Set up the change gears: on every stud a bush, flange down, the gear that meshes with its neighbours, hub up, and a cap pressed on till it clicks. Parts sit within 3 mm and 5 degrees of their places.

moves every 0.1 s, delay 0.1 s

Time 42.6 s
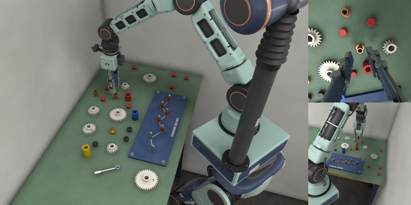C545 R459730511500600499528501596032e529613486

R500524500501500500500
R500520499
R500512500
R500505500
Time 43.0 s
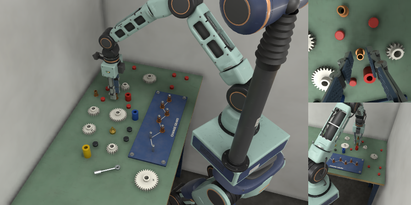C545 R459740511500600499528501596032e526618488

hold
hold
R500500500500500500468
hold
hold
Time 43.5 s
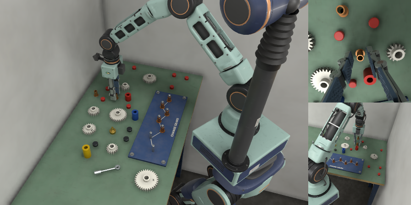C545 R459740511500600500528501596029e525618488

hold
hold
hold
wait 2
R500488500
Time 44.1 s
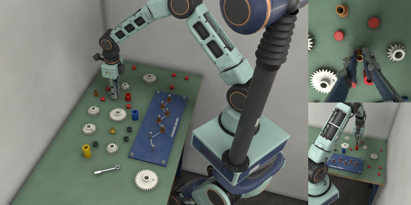C545 R459740511500600499528501596014e525618488

R502476497
R509466487
R516465477
R523472467
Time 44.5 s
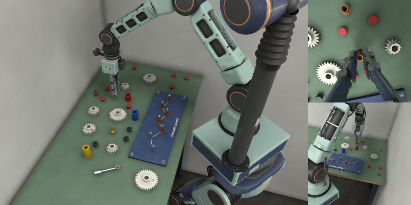C545 R460731509500600500528501596014e530612485

R527483459
R529492455
R530497455
R530499456
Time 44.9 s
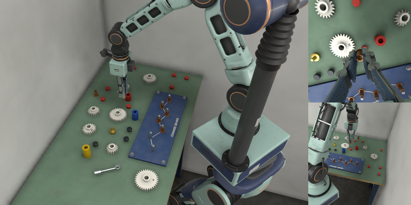C545 R473722490499600500528500596014e542598471

R530500455
R530500455
R530500456
R530501456
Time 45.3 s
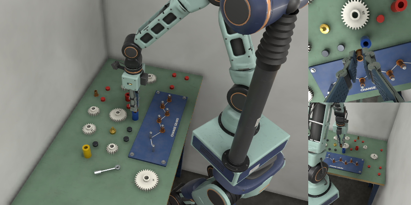C545 R485722472500600500528500596014e549593463

R528502458
R523505466
R516508476
R508510488
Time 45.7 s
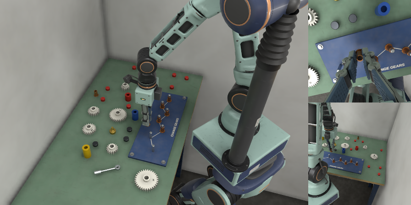C545 R497724455500600501528499596014e556589454

R503508495
R501504499
hold
hold
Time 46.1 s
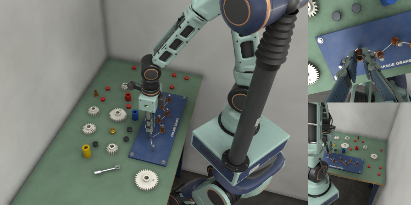C545 R499727451500600500528500596014e555589454

R500506500
R500512500
R500514500
R500514500
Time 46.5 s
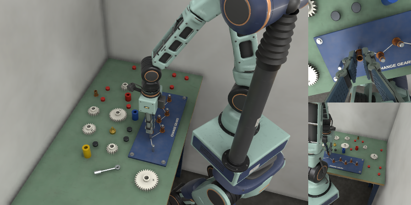C545 R499729451500600500528500596014e553590455

R500514500
R500513500
R500511500
R500509500
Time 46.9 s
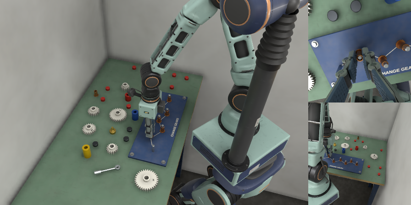C545 R499736451500600500528500596014e546593457

R500505500
hold
hold
R500501500500500500511
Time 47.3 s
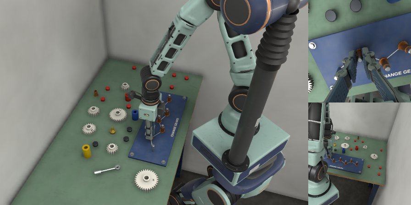C545 R499738451500600500528500596014e545593457

hold
hold
hold
R500493500
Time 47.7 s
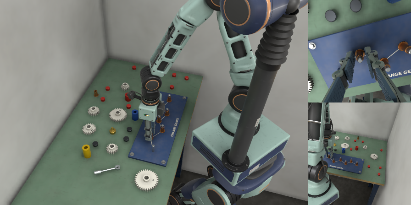C545 R499738451500600500528500596025e545593457

R499482501
R492474508500500501507
R481473519
R471480529500500501500
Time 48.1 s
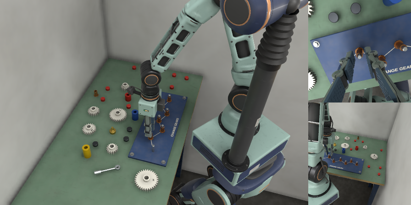C545 R498731453499600500528500596027e551591456

R464490536501500502500
R461497540501500502500
R461500540501500502500
R462500540501500503500
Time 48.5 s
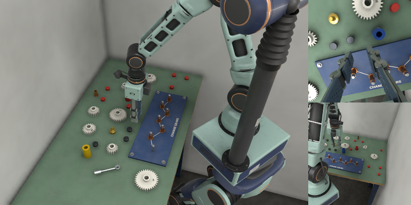C545 R483725467497600500528501596032e547593462

R461500539501500503500
R461500539501500503500
R461501539501500503500e481519524
R462500539501500503500
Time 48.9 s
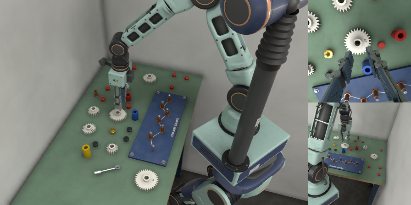C545 R464725487494600501528501596032e535603475

R461500539501500503500
R461500539502500503500
R462501539502500503500
R465502535501500504500
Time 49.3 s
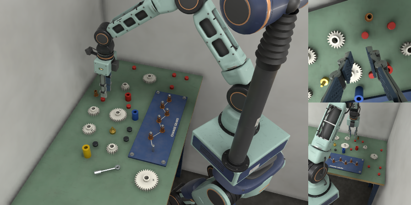C545 R447725504491600502528501596032e526614484

R473504527
R482505518501500503500
R490506509
R496504503
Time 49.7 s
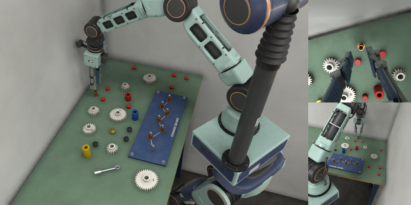C545 R437727515487599502528501596032e521622488

R498502501
hold
hold
R501500499
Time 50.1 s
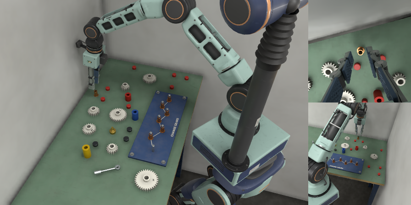C545 R436728516486599503528501596032e521622488

hold
R500500500
R500504500
R500510500
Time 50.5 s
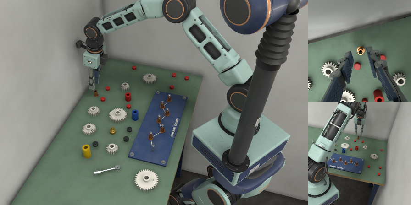C545 R436728515486599503528501596032e521622488

R500517500
R500523500
R500522500
R500515500
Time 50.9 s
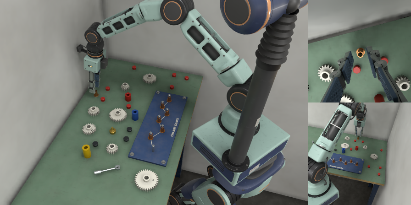C545 R436735515486599503528501596032e519625489

R500508500
R500504500
hold
hold
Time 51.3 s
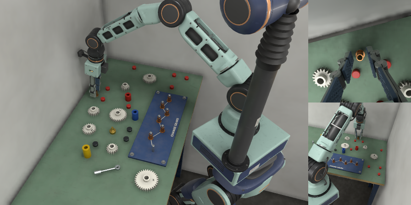C545 R436740515486599503528501596032e518627490

R500499500500501500468
hold
hold
hold
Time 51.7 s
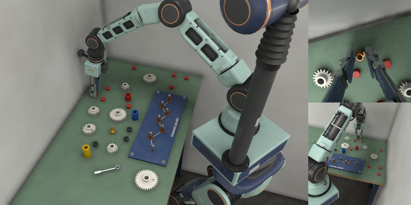C545 R436740515486599503529501596015e518627489

hold
hold
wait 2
Re501501503
Re503503507
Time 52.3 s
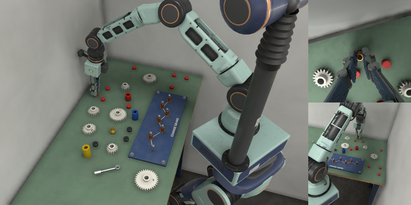C545 R436740515486599503529501596014e518627490

R500501500e505504510
R500496500e505501507
R501486499e504493499
R504475495
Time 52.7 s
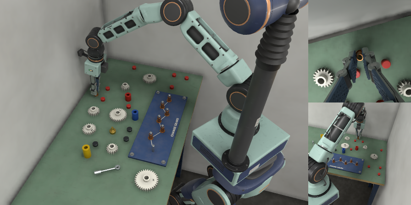C545 R436737515486599503529501596014e520627492

R511466486
R519466477
R527474468
R531486463
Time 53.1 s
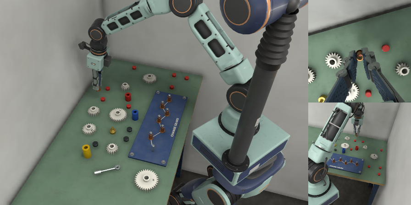C545 R442725508486599504529501596014e526617487

R533494460
R533497459
R534499459
R534500459
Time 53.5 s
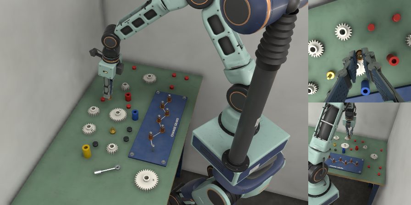C545 R456722490486599504529501596014e536604477

R533500459
R533500460
R533500460
R533500460
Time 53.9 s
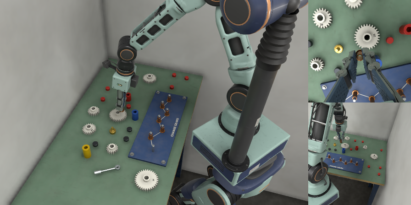C545 R473722470486599504529500596014e547594464

R533500460
R533500460
R533500460
R533500460
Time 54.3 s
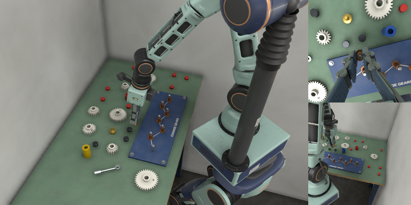C545 R486722455486599504529500596014e555590456

R533501460
R529503464
R522507473e506499496
R514509482e498501502
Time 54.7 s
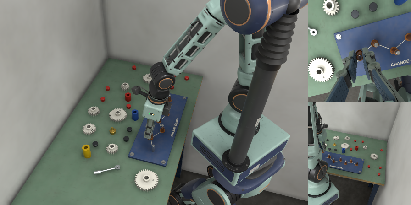C545 R500724438486599504529500596014e565587447

R506509491e493502503
R502507496e492502502
R500504499
R500501500
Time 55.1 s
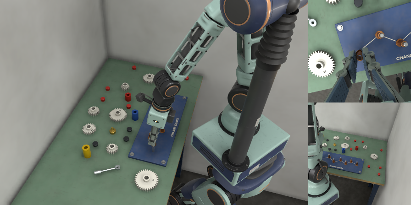C545 R502726435487599504529500596014e563587447

hold
hold
R500505501
R500511501
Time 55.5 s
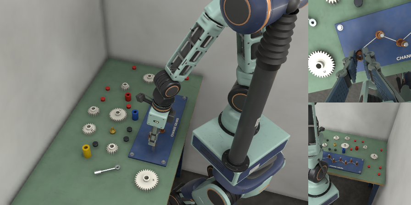C545 R502727435487599504529500596014e562587448

R499513501
R500514500
R500514500
R500514500
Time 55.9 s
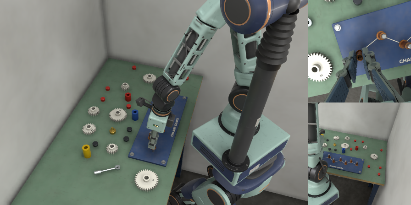C545 R502733435487599503529500596014e556589450

R501511500
R500508500
R500504500
hold
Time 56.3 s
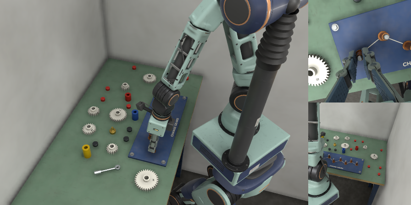C545 R502737435487599503529501596014e550590450

R500500500
hold
R500500500500499500511
hold
hold
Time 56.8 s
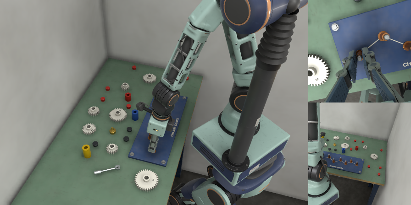C545 R502737435487599503528501596016e550591450

hold
R500498500
R497490501
R493481503
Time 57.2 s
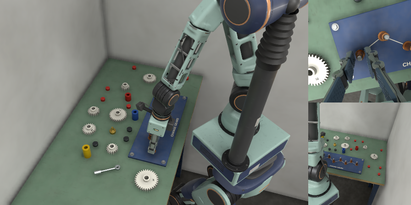C545 R501735435487599503528501596025e552590451

R481477508500501499500
R467477514500500498515
R458484517499500497500
R454492519499500497500
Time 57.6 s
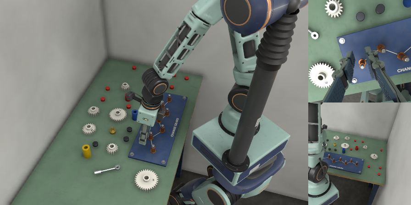C545 R489726441489599503528500596033e552590455

R453497520500500497500
R453499520500500498500
R452500520499500498500
R452500520499500498500
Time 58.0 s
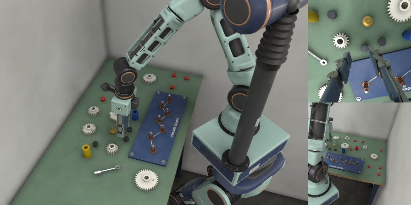C545 R468725449494600501528501596040e537598464

R453500520500500498500e469525519
R453500519500500499500
R453501520500500499500
R456502518500500498500
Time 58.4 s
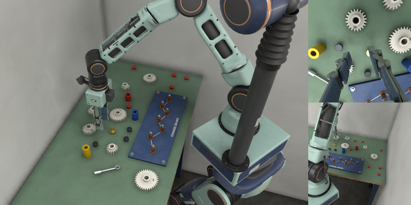C545 R450725457497600500528501596040e527607471

R466503514
R476505510500500499500
R486505505
R492505502
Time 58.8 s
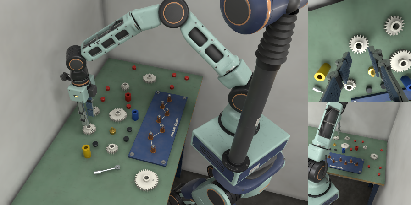C545 R437727463501600499528500596040e516619473

R497503501
hold
hold
hold
R500513500499500500500
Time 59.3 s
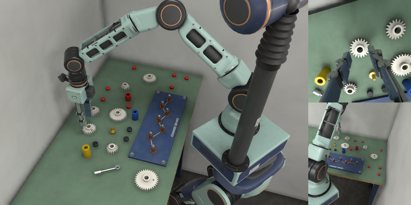C545 R435728463500600500528500596040e514620473

R500525500
R501527500
R500520499
R500511499
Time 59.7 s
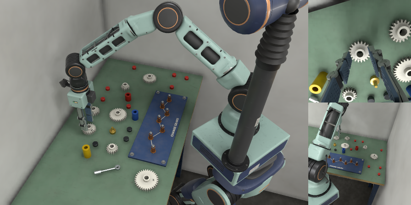C545 R435736463501600499528501596040e512624474

hold
R501500500
R501500500500500500460
hold
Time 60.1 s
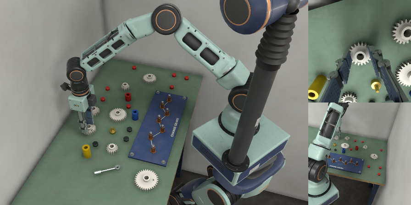C545 R436739463500600499528501596040e511625474

hold
hold
hold
hold
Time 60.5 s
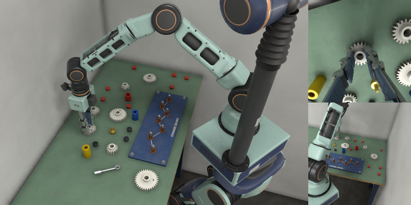C545 R436739463500600499528501596024e511625474

hold
hold
R500488500
R503476499
R514466494
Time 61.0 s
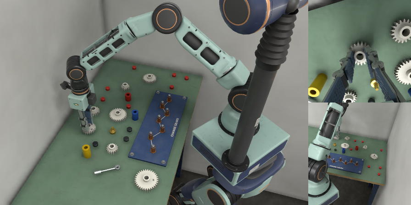C545 R436734463500600499528501596024e513622474

R526465489
R537472485
R544483482e533469494
R548492480e533472493
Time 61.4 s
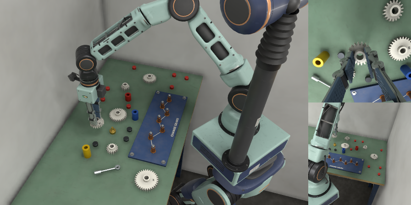C545 R451722456499600499528501596024e526608471

R549497480e531475490
R550499479
R550500479
R549500480
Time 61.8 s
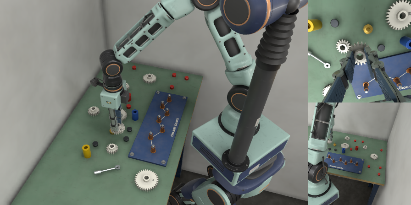C545 R473721447500600500528500596024e540597465

R549500479
R549501480
R547502481
R537505485
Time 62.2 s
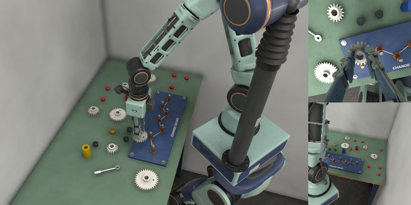C545 R494722439500600500528500596024e554590456

R526509489
R513509494
R505508497
hold
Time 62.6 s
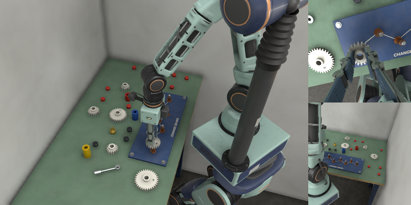C545 R501725436500600500528500596024e556589453

hold
R500500500
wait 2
R500501500
R500503500
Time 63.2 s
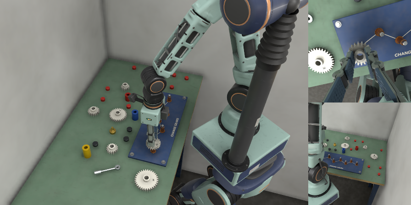C545 R501726435501600499528500596024e555589454

R500504500
R500505500
R500506500
R500506500
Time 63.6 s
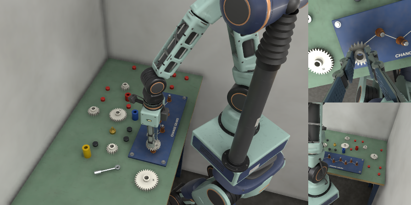C545 R501728435501600499528500596024e554590455

R501506500
R500505500
R500505500
R500506500
